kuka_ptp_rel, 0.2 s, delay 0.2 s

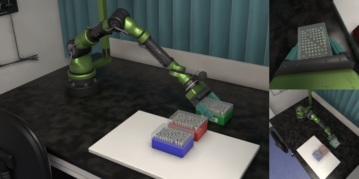R joints 6 54 23 88 -136 27 -66, 645 81 33, 79 0 -62, 0 -100 0, 88. Camera 1152 -1085 729, -55 71 -43, 80 59 -4

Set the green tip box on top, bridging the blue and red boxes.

PTP_REL {A1 -0.64, A2 -4.67, A3 -2.39, A4 0.77, A5 8.24, A6 -4.03, A7 -4.29}
GRIP(75.0)
